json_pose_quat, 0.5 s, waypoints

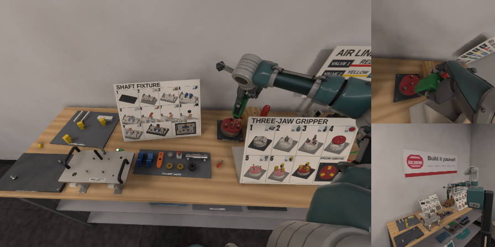R 532 -439 245, 0 -1 -100, 49 -87 1, 36, tips 15 19 124, 25 70 125, 6 70 125, -10 43 56, -22 42 51. Base. Head -20 47. Camera 127 -32 664, 64 -23 -73, -34 -94 0
{"arm": {"position": [0.532, -0.439, 0.245], "rotation": [0.004, 0.968, 0.252, -0.002], "gripper": 0.036, "thumb": [0.015, 0.019, 0.124], "index": [0.025, 0.070, 0.125], "middle": [0.006, 0.070, 0.125], "ring": [-0.010, 0.043, 0.056], "little": [-0.022, 0.042, 0.051]}, "base": [0.000, 0.000, 0.000], "head": [-0.349, 0.820]}

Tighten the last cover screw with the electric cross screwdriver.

{"arm": {"position": [0.531, -0.440, 0.241], "rotation": [0.003, 0.968, 0.252, -0.004], "gripper": 0.020, "thumb": [0.018, 0.059, 0.110], "index": [0.022, 0.051, 0.120], "middle": [0.005, 0.050, 0.117], "little": [-0.021, 0.041, 0.051]}}
